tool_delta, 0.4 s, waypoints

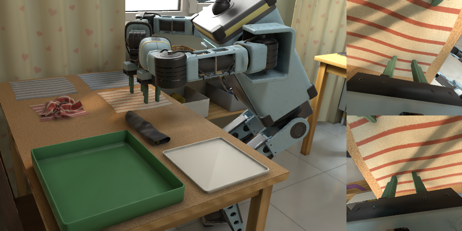R -130 493 1399, 0 100 -1, -86 0 -51, 40. L -62 493 1288, 0 100 -1, 86 0 52, 39. Base. Camera 506, 2 40 92, 100 -5 0

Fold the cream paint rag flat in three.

R500500504501500500493 L500500503501500500493 B500500500
